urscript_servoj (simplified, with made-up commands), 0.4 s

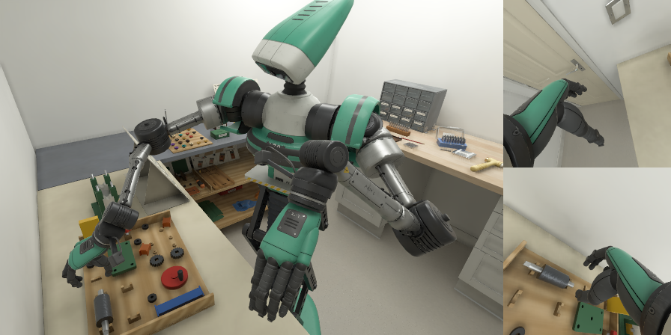R joints 72 37 -87 76 39 -81 77, 587 -264 1001, -11 -17 -98, 83 -56 0, 54, tips 14 13 125, 23 81 125, 6 81 125, -10 40 66, -21 39 59. L joints 52 45 -27 114 48 -102 36, 495 227 1234, 0 0 -100, -100 0 0, 96, tips 15 12 123, 21 -106 124, 4 -106 125, -13 -107 122, -28 -104 102. Torso joints 416. Base. Camera 796 372 1631, -73 -48 -48, -56 83 2
right: servoj([1.2627, 0.6405, -1.5231, 1.3342, 0.6737, -1.4143, 1.3521])
right: rq_move(113)
right: set_thumb([0.014, 0.013, 0.125])
right: set_index([0.023, 0.081, 0.125])
right: set_middle([0.006, 0.081, 0.125])
right: set_ring([-0.010, 0.040, 0.066])
right: set_little([-0.021, 0.039, 0.059])
left: servoj([0.9121, 0.7820, -0.4778, 1.9855, 0.8306, -1.7723, 0.6363])
left: rq_move(0)
left: set_thumb([0.015, 0.012, 0.123])
left: set_index([0.021, -0.106, 0.124])
left: set_middle([0.004, -0.106, 0.125])
left: set_ring([-0.013, -0.107, 0.122])
left: set_little([-0.028, -0.104, 0.102])
set_torso([0.416])
set_base([0.000, 0.000, 0.0000])

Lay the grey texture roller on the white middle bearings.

right: servoj([1.1944, 0.5474, -1.5505, 1.2001, 0.6143, -1.2568, 1.2840])
right: set_thumb([0.015, 0.013, 0.125])
right: set_little([-0.021, 0.039, 0.060])
left: servoj([0.9126, 0.7816, -0.4777, 1.9882, 0.8310, -1.7743, 0.6383])
set_base([0.000, 0.000, 0.0001])
